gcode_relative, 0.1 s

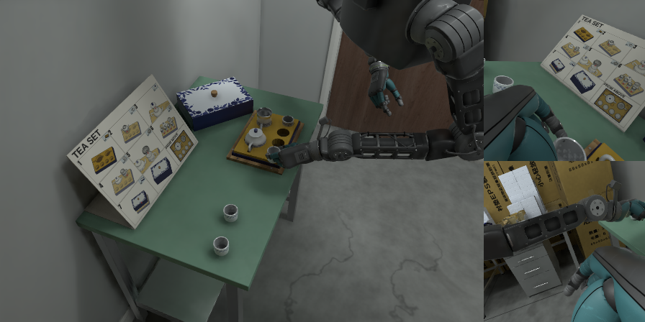R -68 66 172, -27 75 -61, 94 34 0, 39, tips 15 10 124, 15 84 126, 6 44 74, -10 40 66. L 364 31 99, 19 -80 -57, -97 -23 0, 23, tips 15 -20 124, 16 -73 125, 6 -44 63, -10 -42 56. Base. Camera 810 802 970, -27 -64 -72, -92 40 0

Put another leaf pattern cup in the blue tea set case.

T2 G91 G1 X-15.3 Y-19.2 Z0.5 A0.2 B-0.1 C-2.5 S8.0
